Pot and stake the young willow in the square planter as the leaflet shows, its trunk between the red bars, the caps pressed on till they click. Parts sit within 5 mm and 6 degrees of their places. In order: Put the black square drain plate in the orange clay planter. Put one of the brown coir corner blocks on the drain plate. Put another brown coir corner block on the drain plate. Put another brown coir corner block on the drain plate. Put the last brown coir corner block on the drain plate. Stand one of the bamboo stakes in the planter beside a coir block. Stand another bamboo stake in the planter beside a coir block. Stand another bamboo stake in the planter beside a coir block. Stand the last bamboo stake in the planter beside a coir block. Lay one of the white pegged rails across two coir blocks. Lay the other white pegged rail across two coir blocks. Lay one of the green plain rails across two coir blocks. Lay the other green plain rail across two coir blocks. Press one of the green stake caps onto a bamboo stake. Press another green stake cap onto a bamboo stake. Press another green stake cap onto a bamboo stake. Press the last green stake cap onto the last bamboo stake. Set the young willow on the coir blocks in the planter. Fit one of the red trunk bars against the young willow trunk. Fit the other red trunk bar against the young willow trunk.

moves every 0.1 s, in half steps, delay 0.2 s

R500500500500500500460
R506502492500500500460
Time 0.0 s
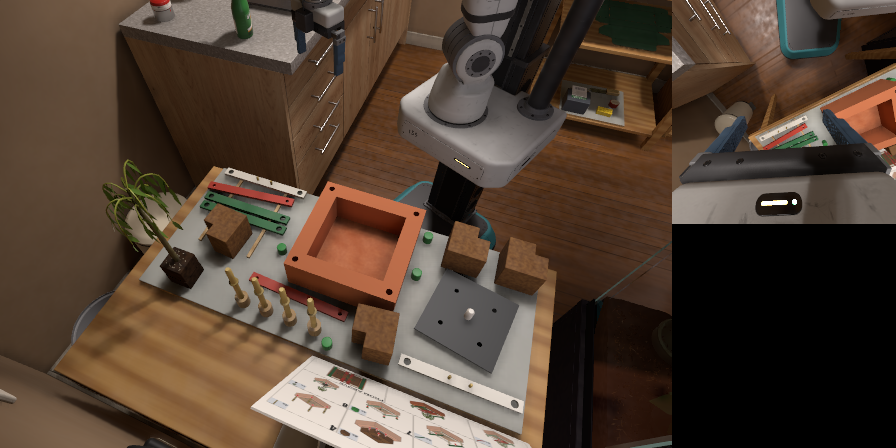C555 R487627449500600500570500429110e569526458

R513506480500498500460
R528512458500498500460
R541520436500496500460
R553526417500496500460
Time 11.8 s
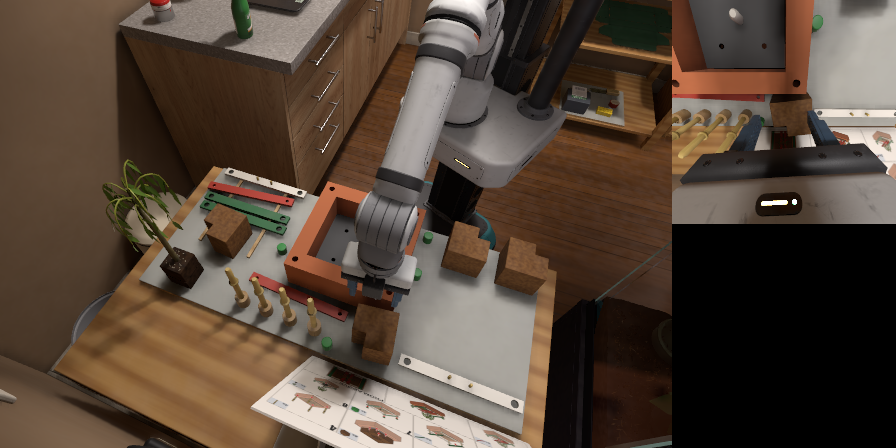C555 R515664319500600500596500473066e546557392

R508524455
R503522480
R499512494
R500504500
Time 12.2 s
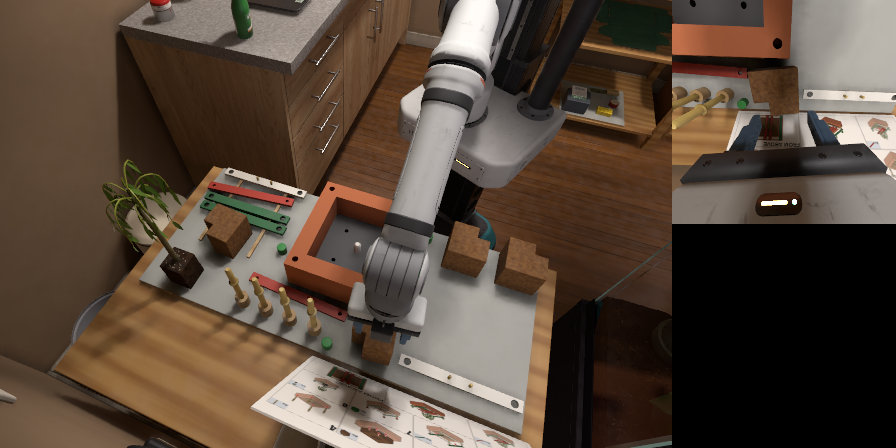C555 R516668308500600500597500475066e545565384

hold
hold
hold
R500508500
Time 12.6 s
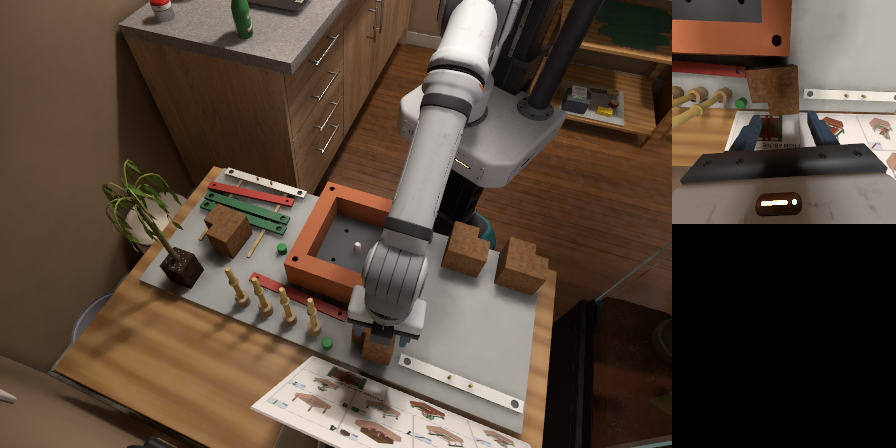C555 R516669308500600500597500475066e545565384

R500520500
R500536500502500501500
R500544500
R502542501
R500534503
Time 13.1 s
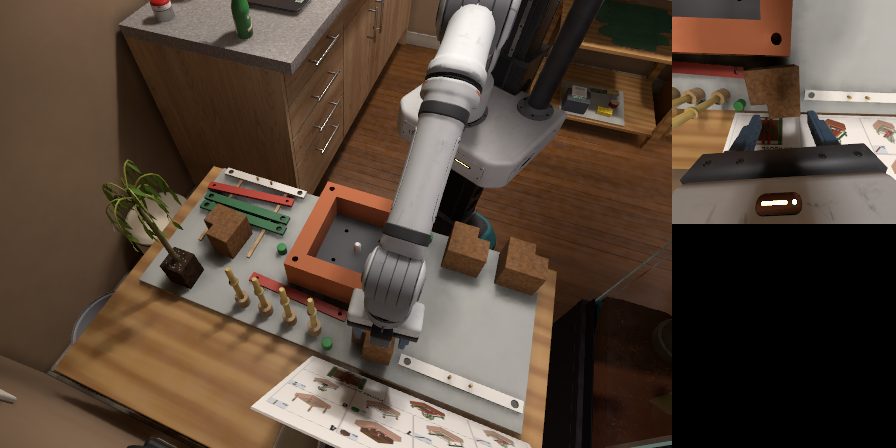C555 R516674308500600500597500475066e545569382

R500522500
R500516500
R500510500
hold
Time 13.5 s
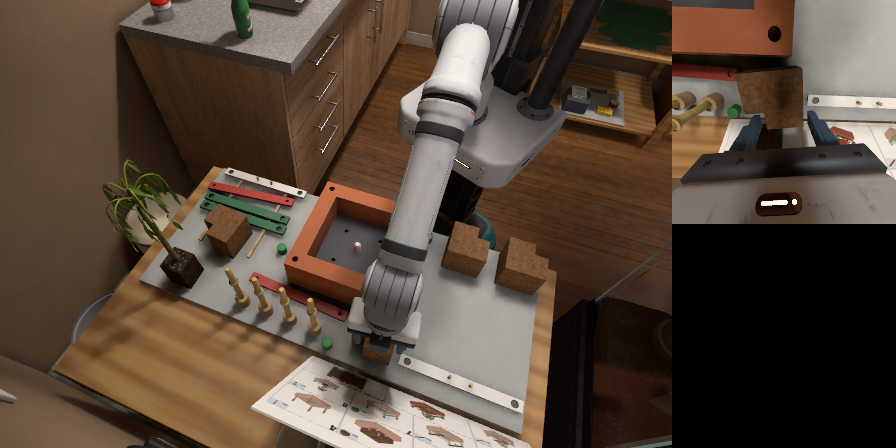C555 R516680308500600500597500475066e544571380

hold
R500498500500500500460
R500498500500500500460
R500498500500500500460
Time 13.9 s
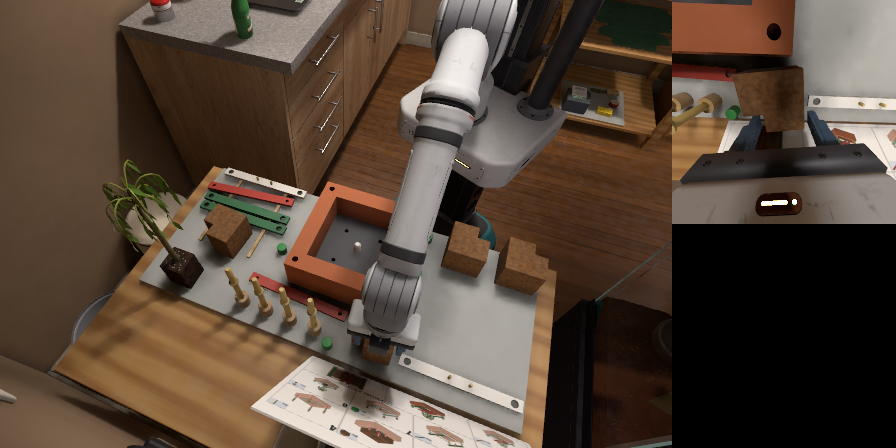C555 R516681308500600500597500475066e544571380

R502500501500500500460
R502500501500500500490
R502500501500500500490
R500500500500500500490
hold
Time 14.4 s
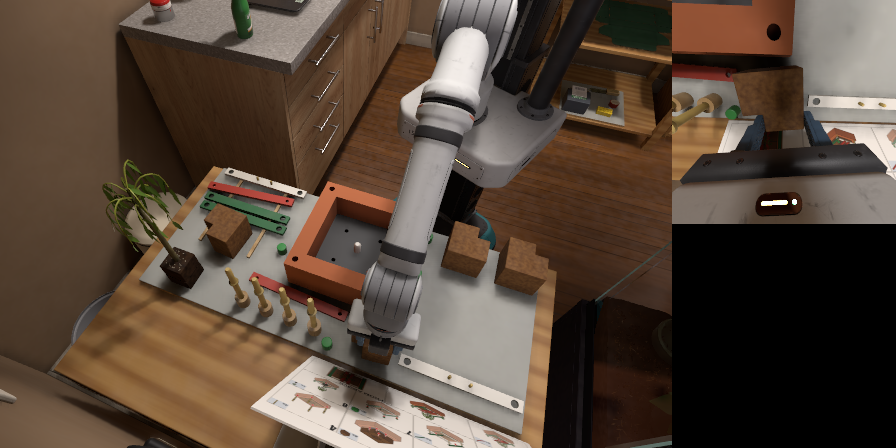C555 R516681308500600500597500475055e544571380

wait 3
R500484500
R500466500
R500432500
R500406503
R502390514
R504394531500502500500
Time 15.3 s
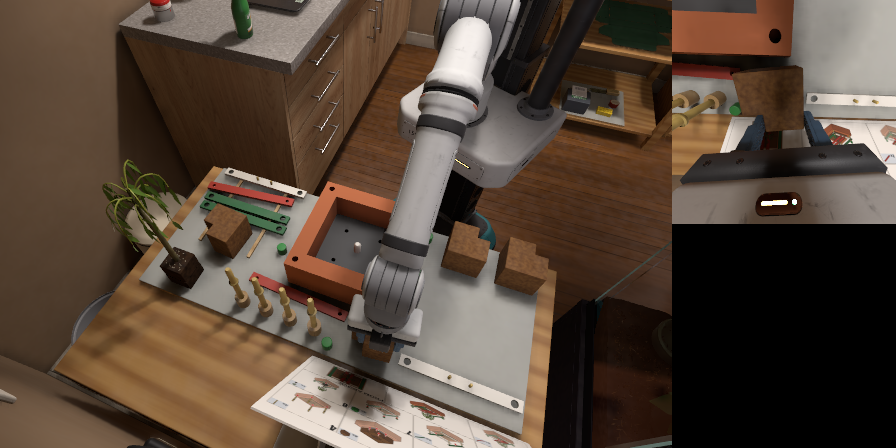C555 R516672308500600500597500475055e545565384

R507412559500504500500
R508432586500506500500
R509458604502506501500
R510476613503506500500
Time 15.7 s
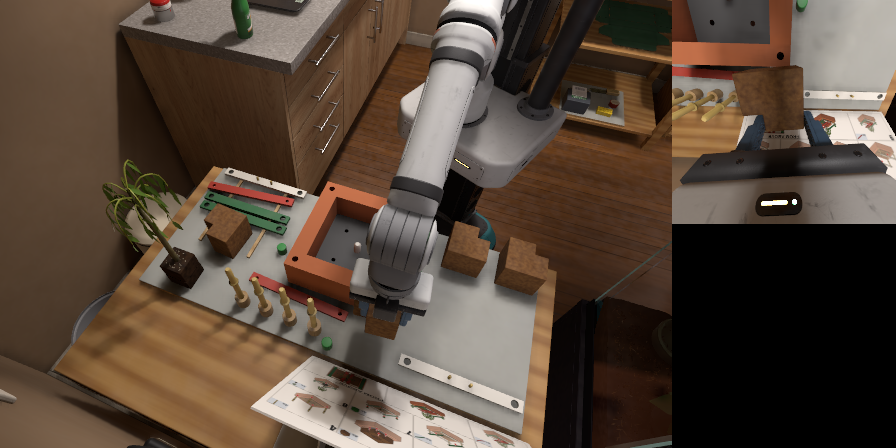C555 R517652317500600499596500473055e549551397

R512488614503506500500
R512488614501508498500
R513492615500508500500
R511500611500506500500
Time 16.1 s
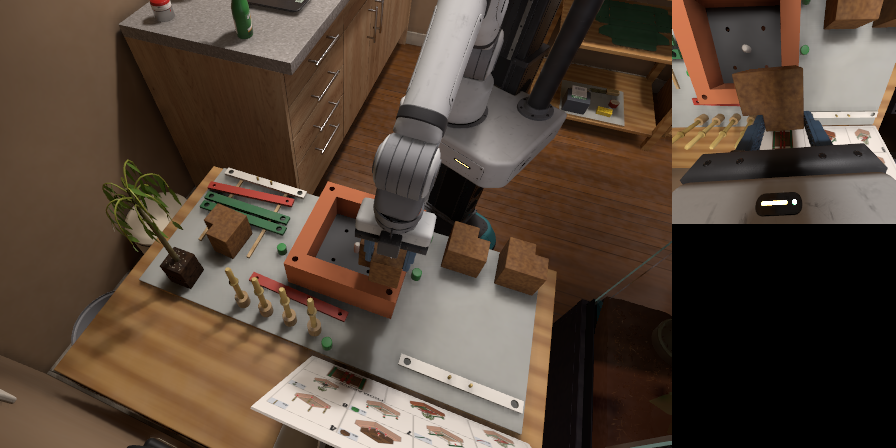C555 R519648340499600500595501469055e553539414

R509516594503506500500
R507530569
R503534538503502500500
R502526517
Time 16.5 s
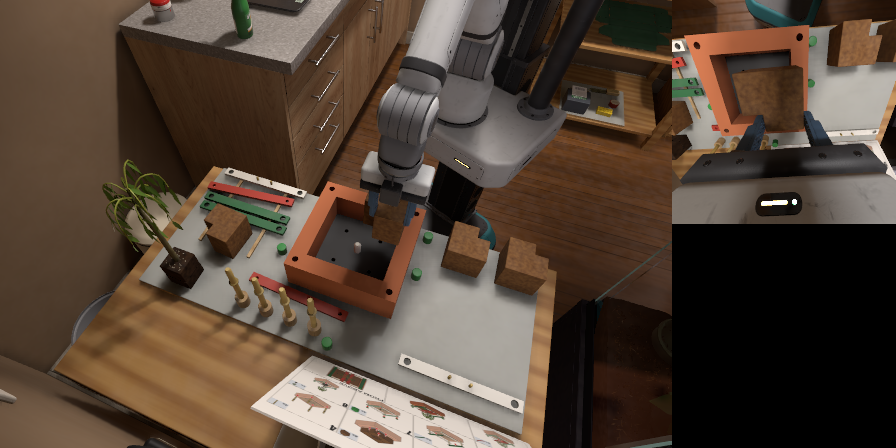C555 R522649361500600500593500464055e556533426

R502514504
hold
hold
hold
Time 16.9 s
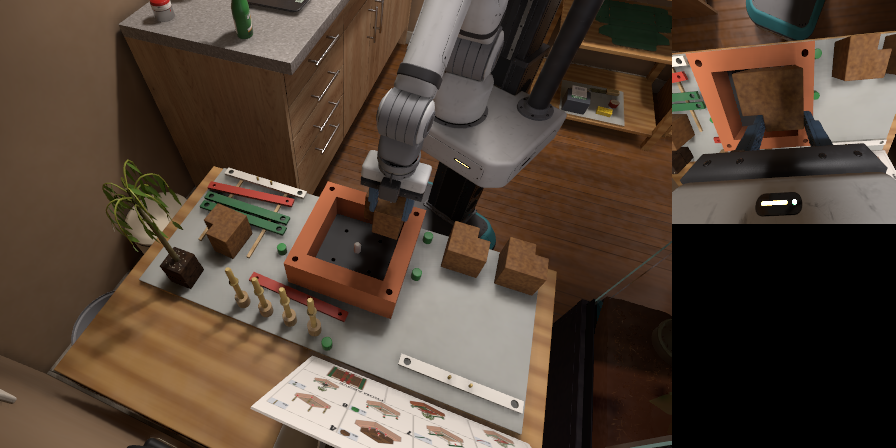C555 R522654364500600500593500464055e555533425

hold
R497506500
R494512498
R496516499
R498514499
R502514501
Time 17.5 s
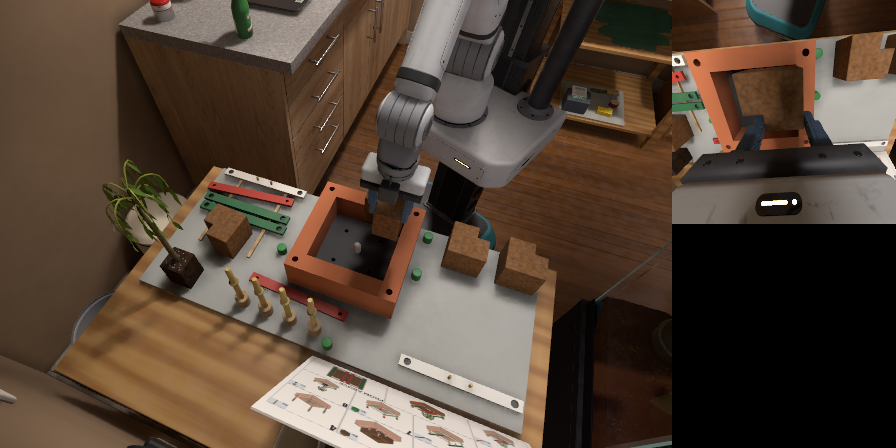C555 R522656364500600500593500464055e554534423

R500514500
R500514500
R500516503
R503526502
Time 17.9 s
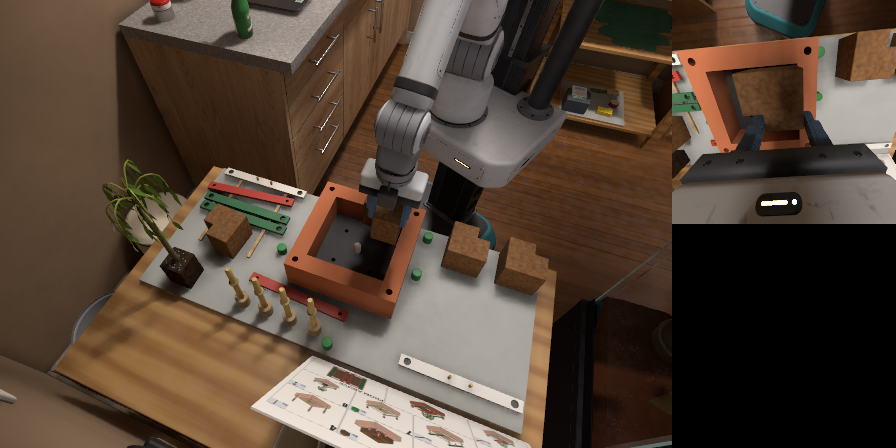C555 R522659364500600500593500464055e553535421

R503536502
R502542501
R502544501
R503542502
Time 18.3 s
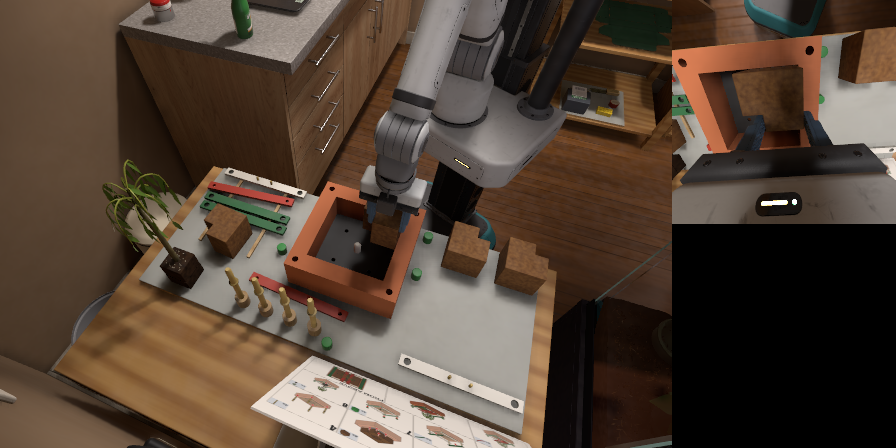C555 R522665364500600500593500464055e551537417

R504538501
R503528502
R502518501
hold
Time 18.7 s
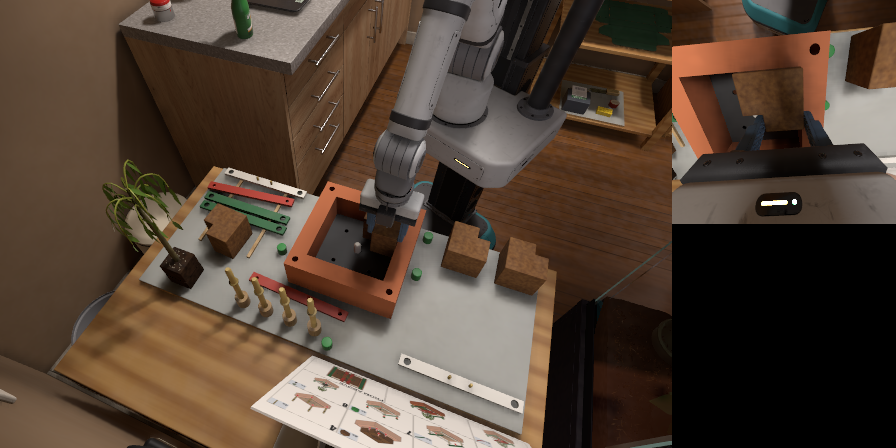C555 R523674364499600500593501464055e549541412

hold
hold
R502500501498500499510
R502500501498500499508
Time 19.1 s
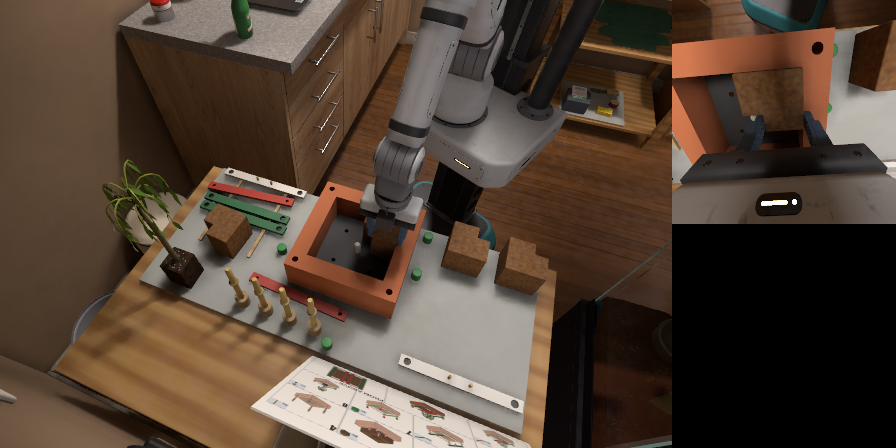C555 R523676364499600500593501464055e548541411

hold
R502498501
hold
hold
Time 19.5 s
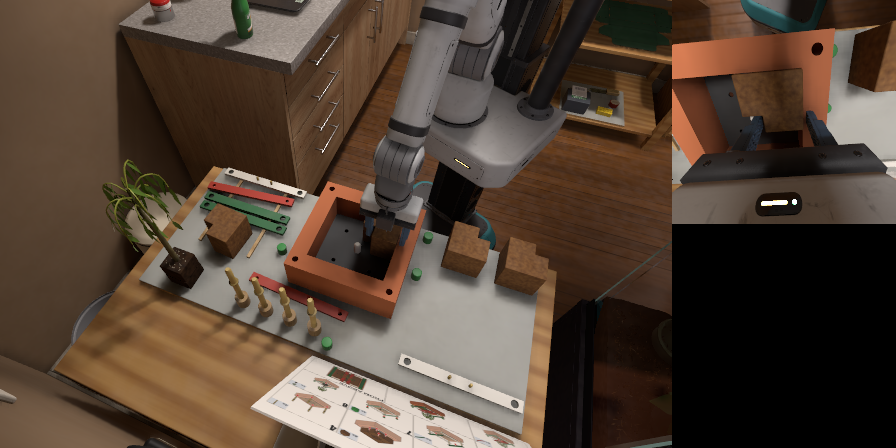C555 R523676364500600499593500464063e548541411

R500492500
R500478500
R509458502500500500503
R522438505
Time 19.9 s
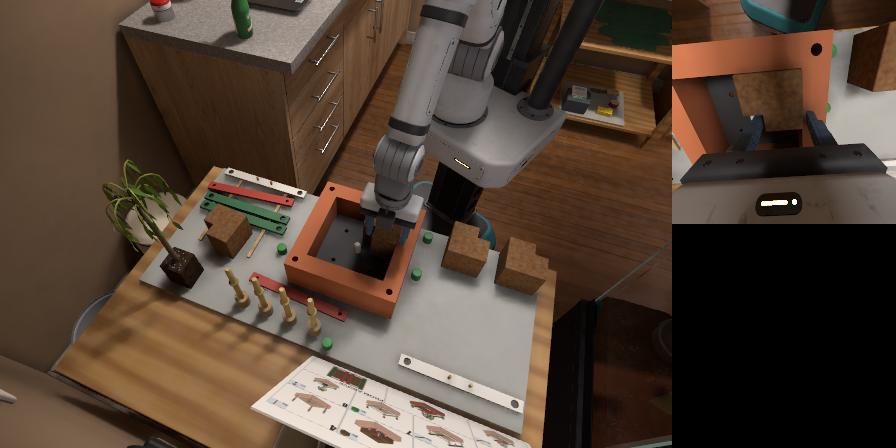C555 R523674364500600499593500464063e549540413

R548436507
R581452513
R603472518
R610486519
